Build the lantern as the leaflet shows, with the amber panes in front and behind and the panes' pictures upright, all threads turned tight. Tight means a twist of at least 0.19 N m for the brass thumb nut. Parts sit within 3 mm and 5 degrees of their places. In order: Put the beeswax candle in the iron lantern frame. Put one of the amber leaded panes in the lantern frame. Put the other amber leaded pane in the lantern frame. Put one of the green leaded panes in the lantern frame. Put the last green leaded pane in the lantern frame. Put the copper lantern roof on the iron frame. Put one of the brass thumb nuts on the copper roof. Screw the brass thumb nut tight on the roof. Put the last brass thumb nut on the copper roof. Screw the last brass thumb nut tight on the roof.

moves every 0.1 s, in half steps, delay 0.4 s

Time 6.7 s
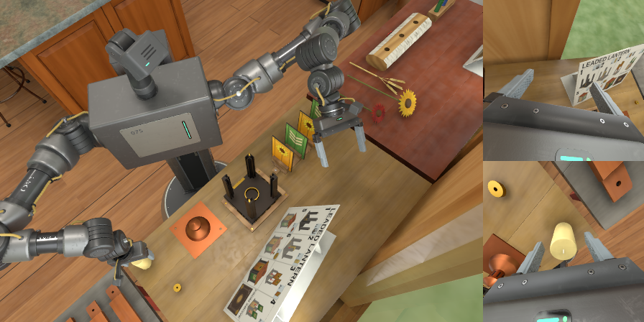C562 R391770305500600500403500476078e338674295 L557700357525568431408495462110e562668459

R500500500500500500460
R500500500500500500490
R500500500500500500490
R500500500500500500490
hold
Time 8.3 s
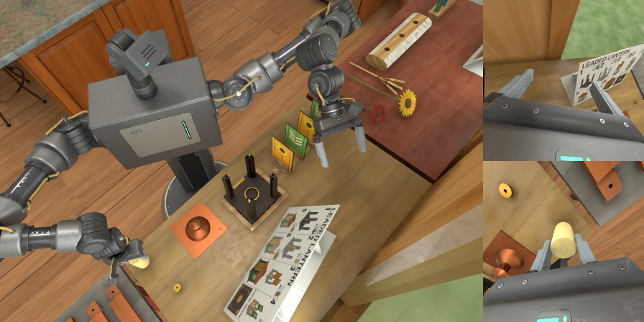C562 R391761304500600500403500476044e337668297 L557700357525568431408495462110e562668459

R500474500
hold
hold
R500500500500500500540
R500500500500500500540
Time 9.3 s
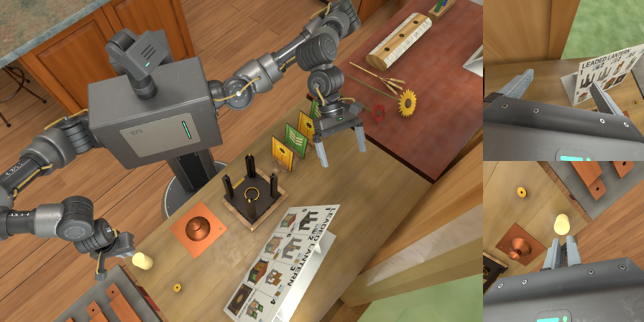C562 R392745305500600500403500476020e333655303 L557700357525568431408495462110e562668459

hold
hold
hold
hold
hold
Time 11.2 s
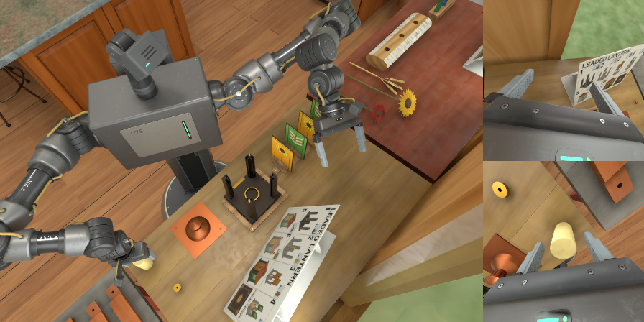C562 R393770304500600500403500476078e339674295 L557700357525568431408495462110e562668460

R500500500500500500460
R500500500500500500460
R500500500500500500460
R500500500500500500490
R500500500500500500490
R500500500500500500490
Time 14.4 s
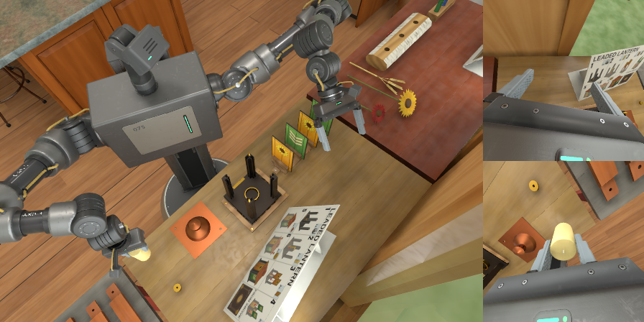C562 R401744308500600500406500467043e344655302 L560700375531568433411495454110e556668478

R500500500 B464497576
B466498571
B470498562
L499500496 B475499552
R499500496 B480499542
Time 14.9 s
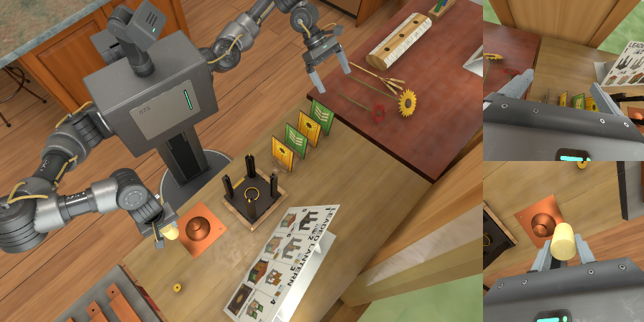C562 R424744325500600500417500444043e370655304 L560700432547568443426495433110e529668530

L501500494 B486499529
L501500494 B493499516
R498500498 L501500494
hold
hold
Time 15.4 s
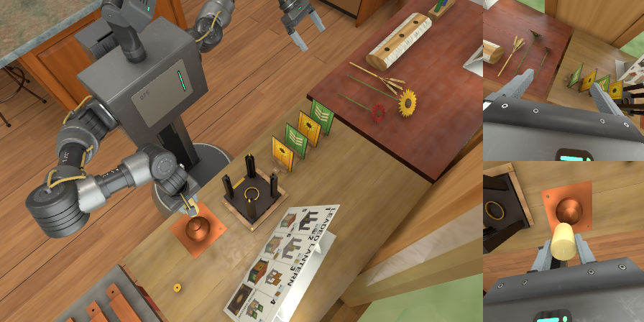C562 R438744344500600500431500428043e390655311 L548700477558567455442495419110e498668566

hold
hold
L500500502
hold
hold
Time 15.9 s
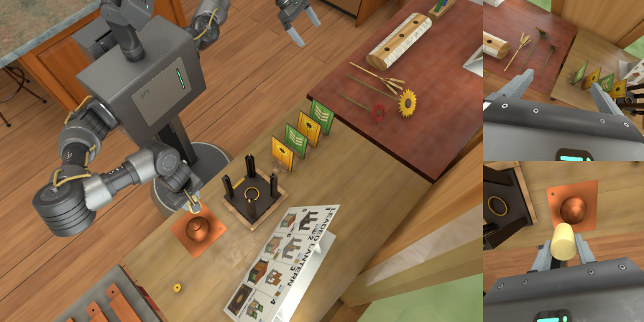C562 R440744345500600500433500426043e392655312 L547700481559568456444495417110e494668569

hold
hold
R513482507e505478513 B500500500
R528464511500502500500e512456529
R545442517e521444542
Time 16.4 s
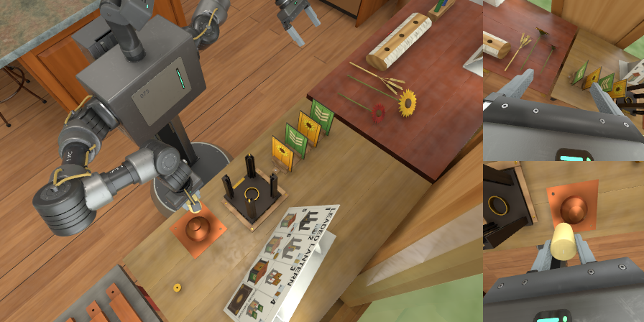C562 R440744346500600500433500426043e392655312 L547700481559568456444495417110e494668569

R556430523500502500500e529448545
R571418531500502498500e539448554
R587410534500504498500
R600412539500506500500e561440586
R613422546e573444603
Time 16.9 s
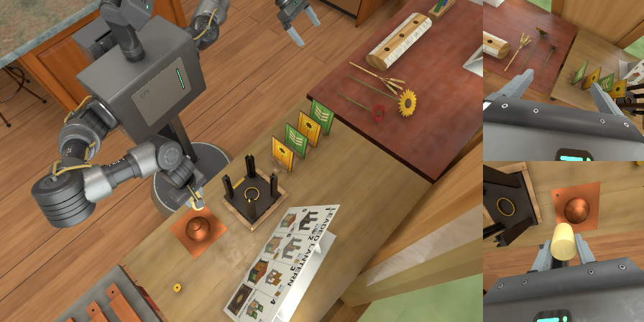C562 R444739347500600500432500426043e394649317 L546700481559568456445495417110e494668569

R624446551500504500500e588466608
R625472553498504500500
R607522545498504500500
R578562534
R542590516500502498500
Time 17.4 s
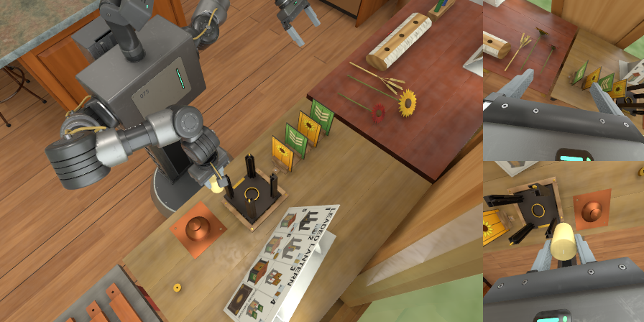C562 R465719355500600501430500428043e407636334 L546700481560568456445495417110e494668569

R515592506
R500580498
R496562499
R498534500
hold
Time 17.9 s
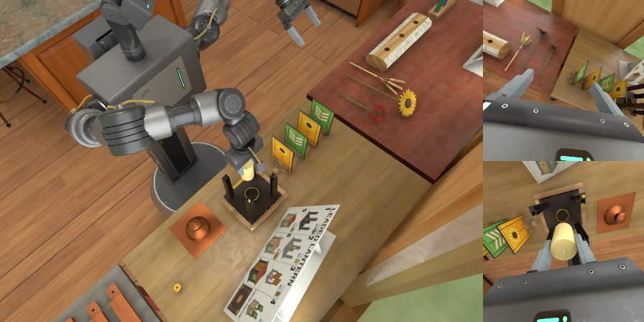C562 R488725365499600500429499430043e427642349 L547700482559568456445495417110e494668569

hold
R498500500
hold
hold
hold
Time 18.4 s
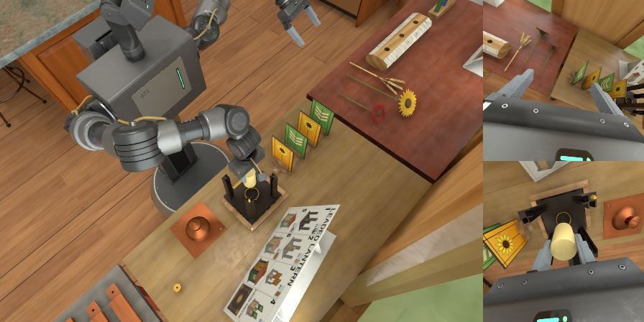C562 R488737365500600500428500430043e430649345 L547700481559568456444495417110e494668569

R500520498
R500546498
R501574496498502500500
R501586496e523548491
R500588498
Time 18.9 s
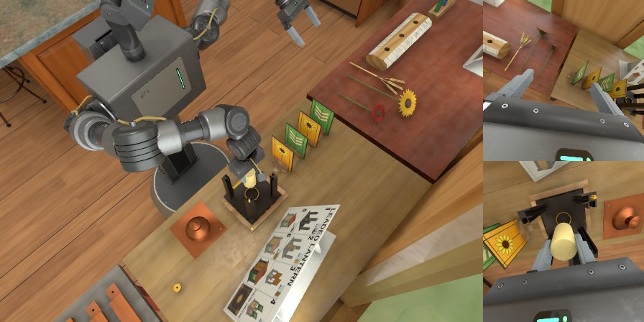C562 R488738365500600500428500430043e430649345 L547700481559568456444495417110e494668569

R498580500
R498562502
R498548500
R500540500
R500536500
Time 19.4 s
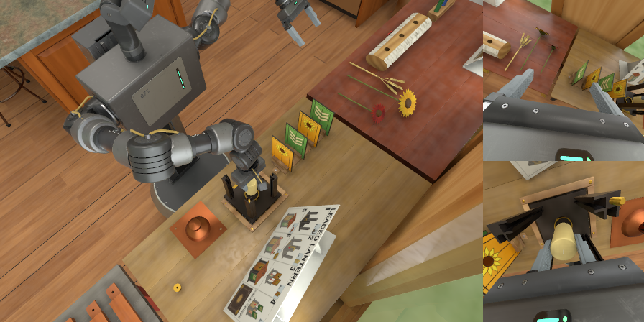C562 R488755364500600499428499431043e435659343 L547700481559568456444495417110e494668569

R500522500
hold
hold
hold
R500502500500500500517
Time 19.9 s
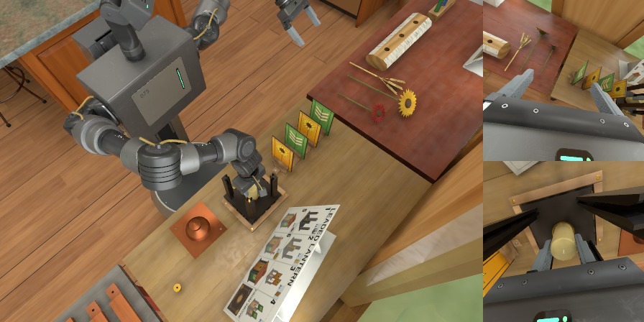C562 R488767364500600499428499431043e438667341 L546700481559568456444495417110e494668569

hold
hold
hold
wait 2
R498498500
hold
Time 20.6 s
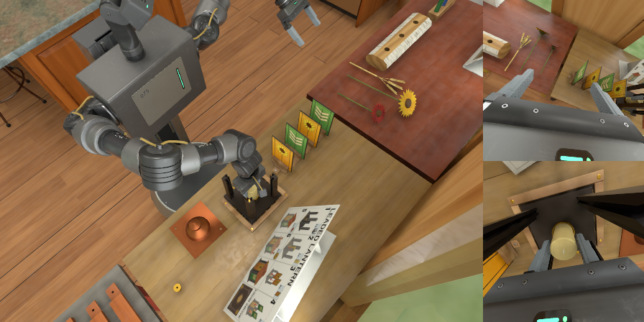C562 R488767364500600499428499431057e438668341 L546700482559568456444495417110e494668569

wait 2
R500478500 L500500500500500500460
R500454500 L500500500500500500460
R500428500 L500500500500500500460
R498416500 L498498500500500500460
R500400500e476430517 L498498500500500500460
R498388500 L498498500500500500467
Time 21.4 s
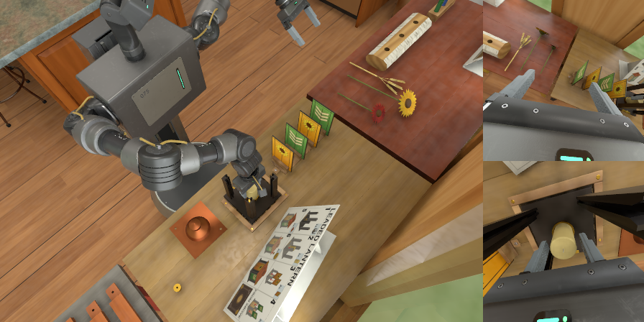C562 R488765364500600499428500431060e438668341 L547700481559568456444495417099e494668569

R497380495498498498500
R489382487495498495500
R468398460490498490500 L500500500
R446418430485496484500
R427446405484496480500
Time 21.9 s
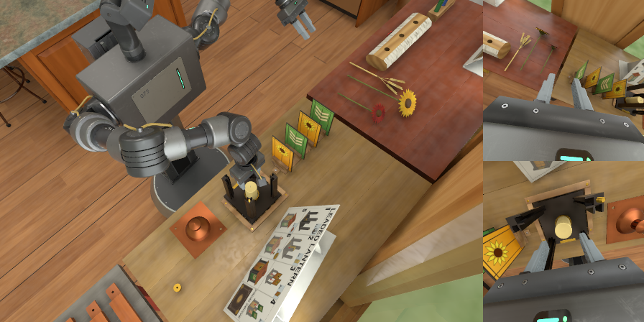C562 R488743364501600499428500431060e432654344 L546700481559568456444495417030e494668569

R417468395482496480500e383466428
R415488388482496480500e381482428
R416498391482496481500e385494431
R421508398483496484500e390510434
R427514405485496484500e398518442
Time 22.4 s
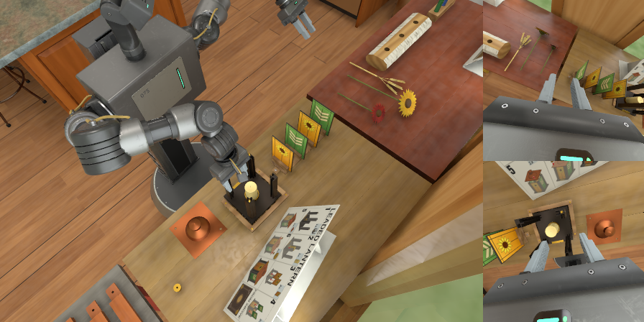C562 R477722351513599489430501429060e415638338 L547700482559568456444495417030e494668569

R437518418487498487500
R446516430488498489500
R457514445490498491500
R467512458491498494500
R481506475
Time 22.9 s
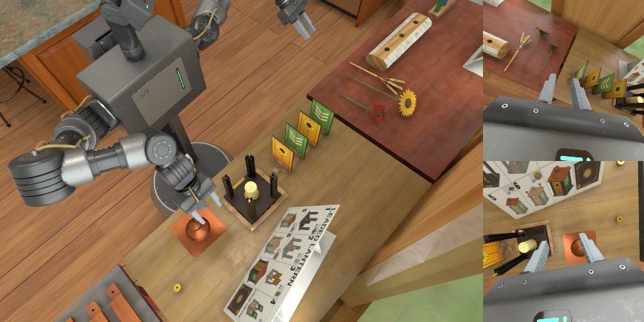C562 R458723326527593477432501426060e388638322 L546700481559568456444495417030e494668569

R492502490
hold
hold
hold
L498500498
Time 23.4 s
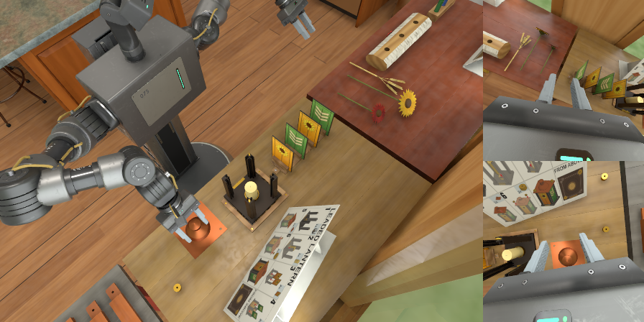C562 R450726316533590471434500425060e374643315 L546700481559568456444495417030e494668569

L498506491497502503500
L498514481490504506500
L498526465483506512500
L496534446478508517500e550562487
L491540424474512523500e568572472
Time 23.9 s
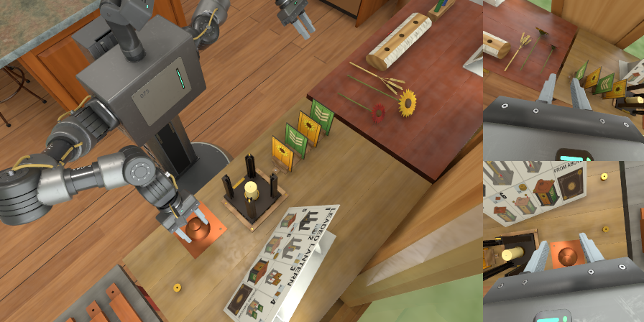C562 R450726316533590471433500425060e374643315 L546700481559568456444495417030e494668569

L481542401472518524500e579582459
L472538381471522526500e589582444
L458530367473526527500e595574427
Re500500500 L447522357477530528500e599562410
L433514353482534525500e595546397
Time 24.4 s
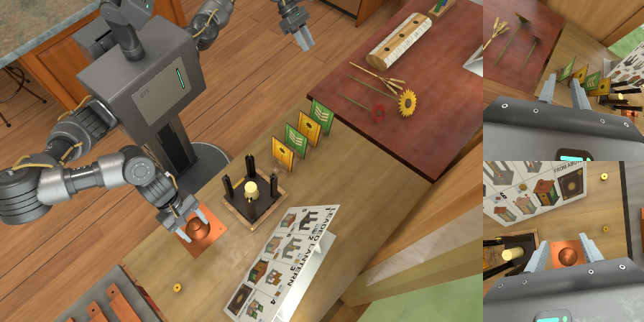C562 R450726316533590471433500425060e374643315 L545707470547567442441475423030e502679567

L426504358487534520500e589526389
Re500502500 L419502369492534517500e578510384
L419498387497530514500e564494391
L423494407500528510500e549486400
L434494428503522507500e538480414
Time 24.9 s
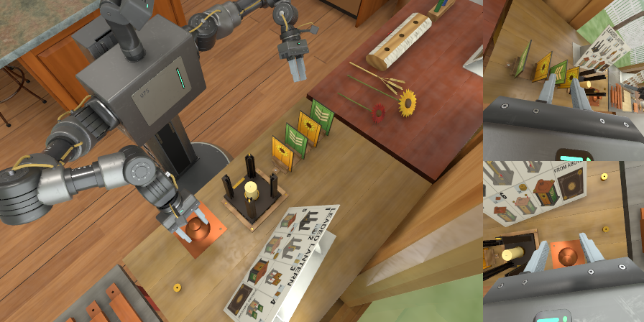C562 R450726316533590471433500425060e374643315 L533713438517561423434449445030e524695549

L448498449503518503500e525482434
L466498468502512500500e514484458
L481500485
hold
hold
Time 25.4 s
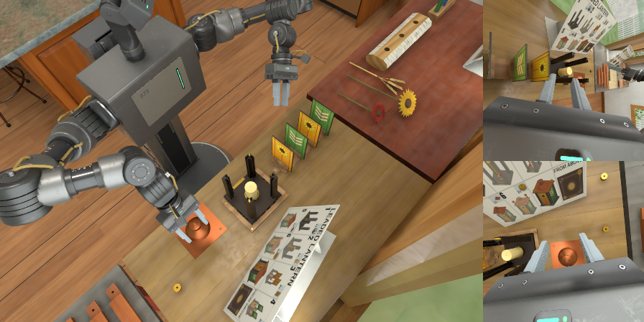C562 R450726316533590471433500425060e374643315 L515712414494561421428442461030e539694523

hold
hold
L502508492507498495500
L503520486514494491500
L505534479523492487500e517466424
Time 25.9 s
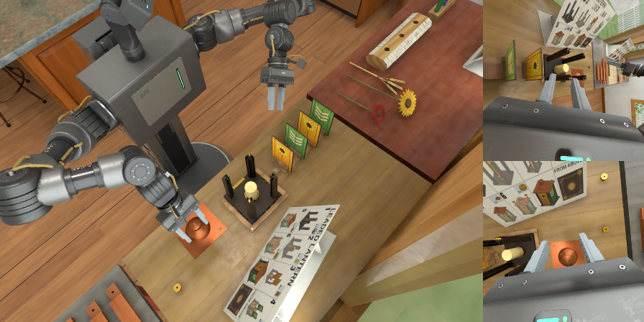C562 R450726316533590471433500425060e374643315 L512712411491562422427442463030e541692518

L504542472530490486500e515448409
L505550468535488481500e509430389
L506556466538486476500e498414372
L507558469541484474500e486408365
L511556472539484474500e474412369
L511552480534486477500e467428382
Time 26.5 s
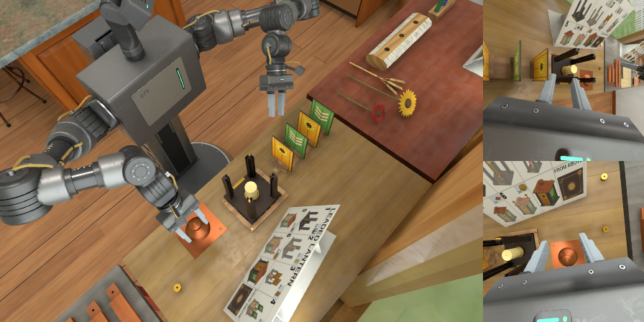C562 R450726316533590471433500425060e374643315 L513718408498571430425453454030e543687506

L511546486529488480500e465440400
L510536490524490485500e469458419
L510526494519494488500e473472437
L505516497512496492500e484486462
Le493494484
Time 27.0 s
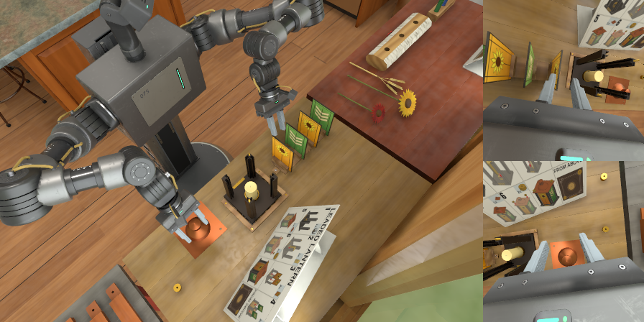C562 R450726316533590471433500425060e374643315 L514731401520587456425485435030e539668476

hold
hold
hold
hold
L501514496e498498498
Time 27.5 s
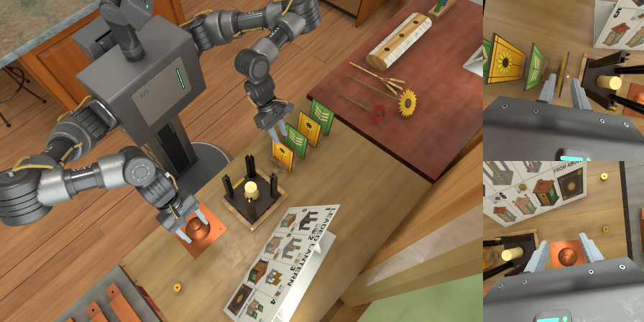C562 R450726316533590471433500425060e374643315 L516737399530590469428500430030e534662464

L501530494498502500500e495496495
L506542491e496498491
L511542488e496500489
L513538487500500500500e495498487
L513532489e494496488
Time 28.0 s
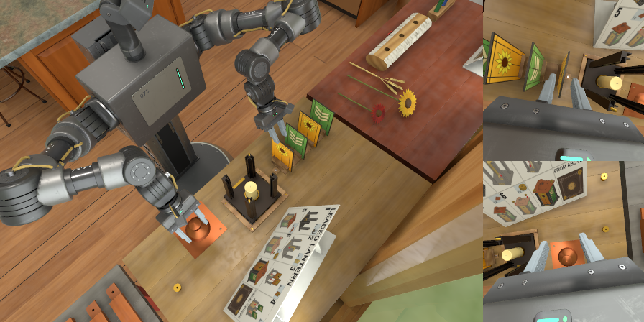C562 R450726316533590471433500425060e374643315 L516739399530590469428500430030e534662464

L508520494e494494492
Le498496500
hold
L500500502500500500470
L500500500
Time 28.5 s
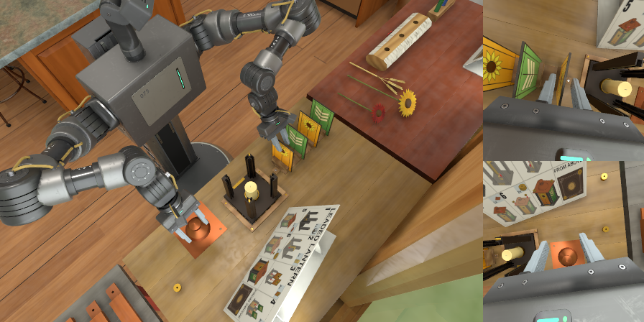C562 R450726316533590471433500425060e374643315 L519748396530590468428500431030e533661461

hold
hold
hold
hold
hold
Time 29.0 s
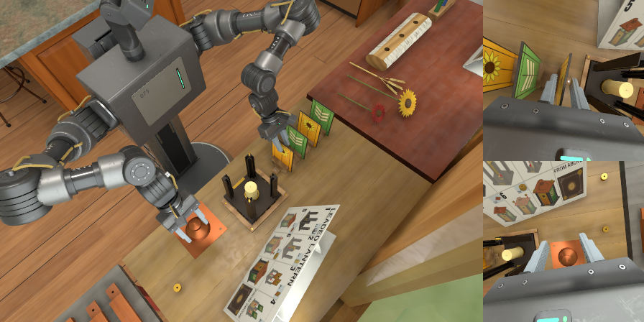C562 R450726316533590471433500425060e374643315 L519748396530590468428500431018e533661461

hold
L500476500
L500452500
L498422500502506500500
L496406499504514501500e473424539
L492394492508532502500e469420546
L489392483512548503500e471434545
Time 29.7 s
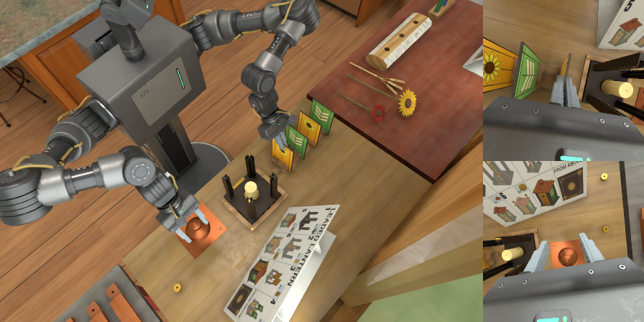C562 R450726316533590471433500425060e374643315 L519748396530590468428500431003e532660461

L484392472513562505500e478454534
L482394463511566505500e476460515
L477398450507568506500e472462496
L473404440505568505500e467464476
L469414429503568505500e462470459
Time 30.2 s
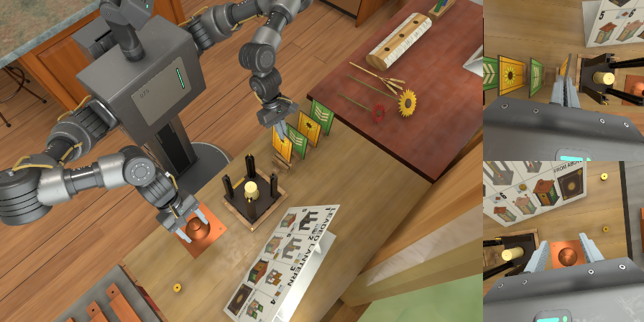C562 R450726316533590471433500425060e374643315 L518726395523592468416502445003e527645469

L467424421499568504500
L463440412497570505500
L462458407493568505500
L459484409491566504500
L460500415488560506500
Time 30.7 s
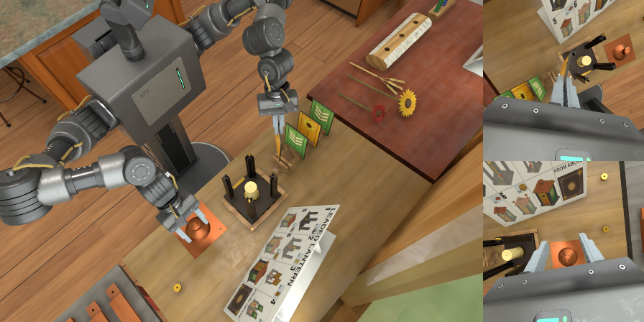C562 R450726316533590471433500425060e374643315 L512703383501595468400500497003e520636467

L463516428488554506500
L470526444489546504500
L478530460489536504500
L485526474491528502500
L491514486
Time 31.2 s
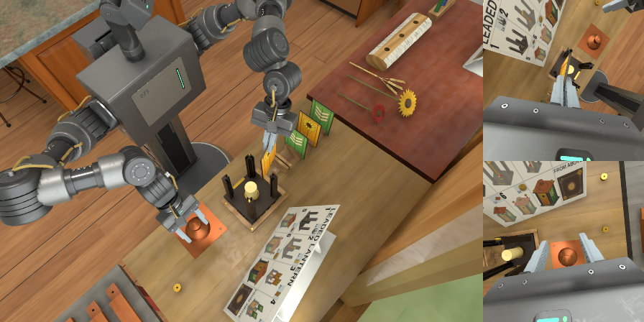C562 R450726316533590471433500425060e374643315 L502695362480593469413497550003e510636449

hold
hold
L500498502
hold
hold
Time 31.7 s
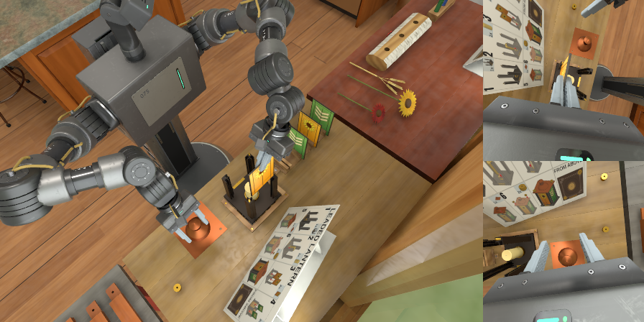C562 R450726316533590471433500425060e374643315 L497701353468590470430500572003e509641441

hold
L500514502500502502500
L500528502
L502538502
L502536500
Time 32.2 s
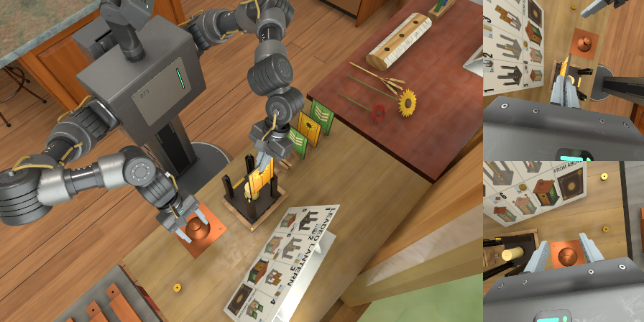C562 R450726316533590471433500425060e374643315 L497701352469590470430500572003e509641440

L502538500
L498544500
L498558502
L500572502
L502588502
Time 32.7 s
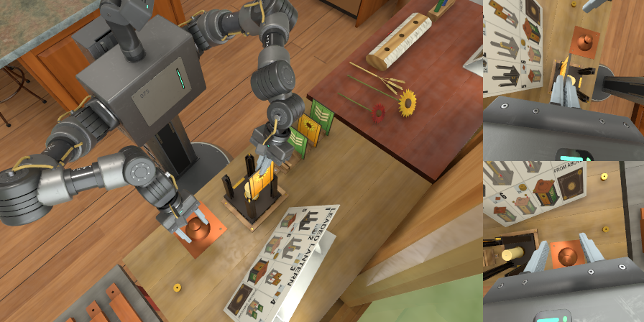C562 R450726316533590471433500425060e374643315 L497707353468590470431499572003e512645441

L502596500
L500596500
L500590502
L500576502
L500562502
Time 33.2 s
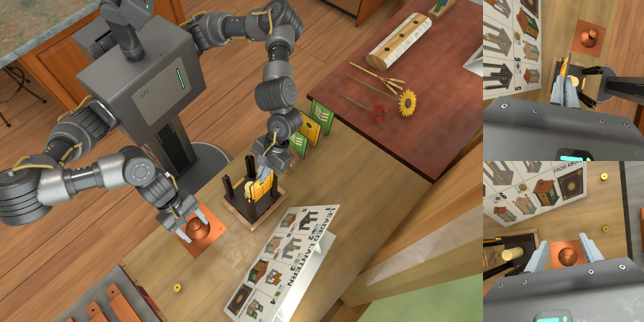C562 R450726316533590471433500425060e374643315 L497722353468590470431499572003e517653440

L500546500
L500536500
L500520500
hold
hold
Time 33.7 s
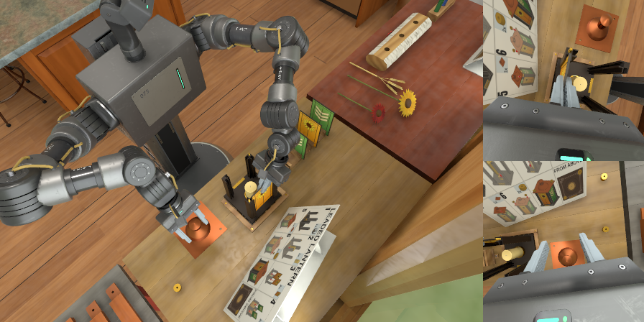C562 R450726316533590471433500425060e374643315 L497742353467590470431499572003e522665437

L500500500498500500520
hold
hold
hold
hold
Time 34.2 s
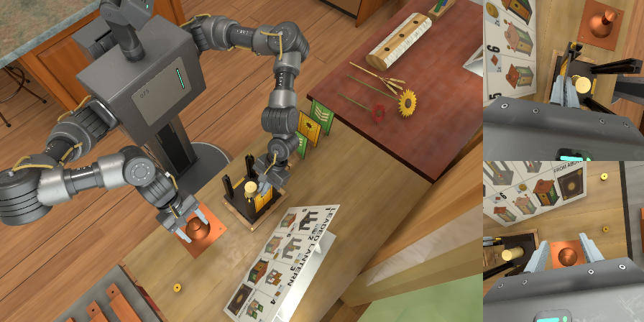C562 R450726316533590471433500425060e374643315 L497747352468590470431499572003e522668436

hold
L500500502
L503490505
L510472510
L517450516500498500507
L523436524502496500500
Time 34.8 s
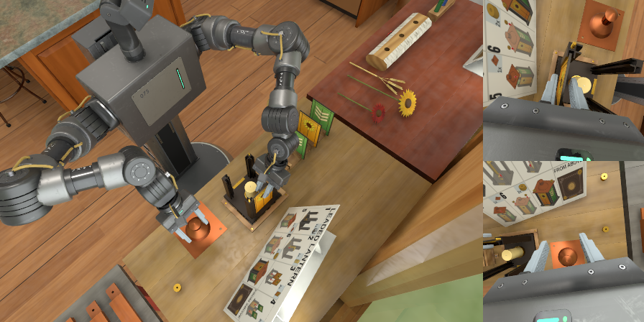C562 R450726316533590471433500425060e374643315 L497747352468589469431500572023e523668437

L530426538504486499500
L543420555511466498500
L553428576513446495500
L560444598515434495500
L562464615513428495500
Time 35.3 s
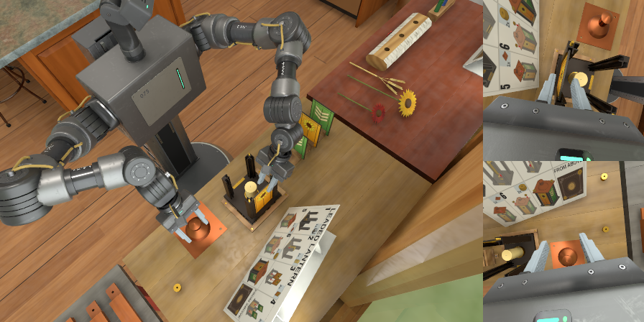C562 R450726316533590471433500425060e374643315 L501737356468590469430500571030e523663440

L562480623512426494500
L564490625508426494500
L562500625503428495500e520490611
L562508625501428494500
L562516625497430495500
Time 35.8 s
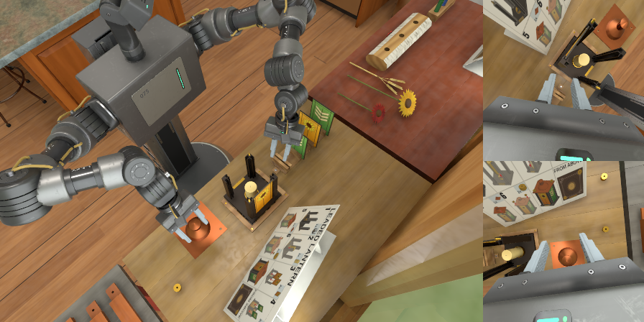C562 R450726316533590471433500425060e374643315 L514724376487594467405497531030e528652459

L559524618495432495500
L558534607491436494500
L551538592491444494500e507528576
L545542574491452496500e505528559
L535540553493460496500
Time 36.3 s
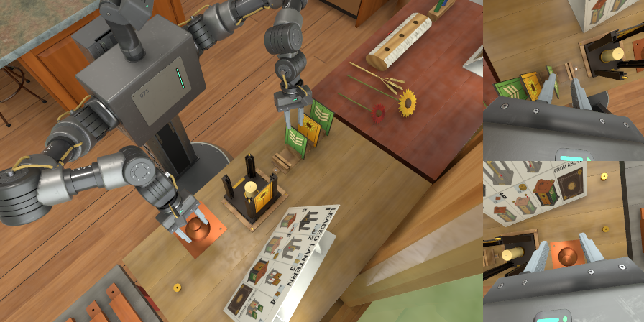C562 R450726316533590471433500425060e374643315 L529725406511594467404501473030e533651486

L528538537493468496500
L519530523495478497500
L509516512
hold
L500500500
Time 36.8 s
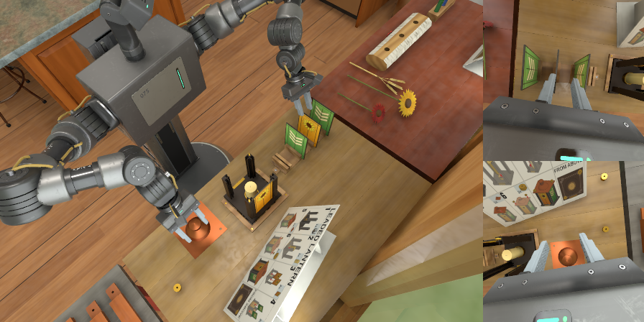C562 R450726316533590471433500425060e374643315 L540734424528590468423501436030e536658503

hold
hold
hold
L505512495
L509528488
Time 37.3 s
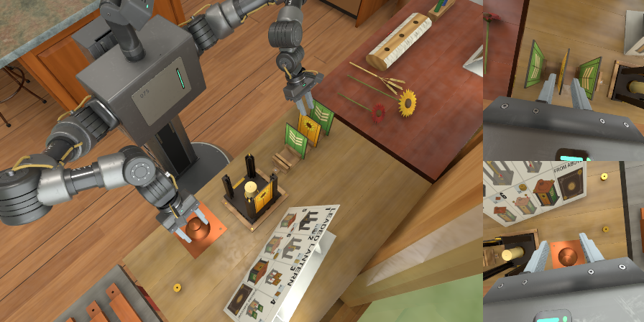C562 R450726316533590471433500425060e374643315 L542737426531590468428500431030e536661505

L514542483502500502500
L514546483
L516542485
L511534488
L508520494
hold
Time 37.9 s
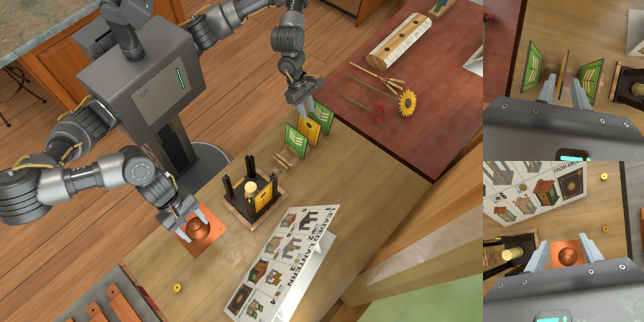C562 R450726316533590471433500425060e374643315 L543741424530590468428500431030e538663503

hold
L500500500500500500469
hold
hold
hold
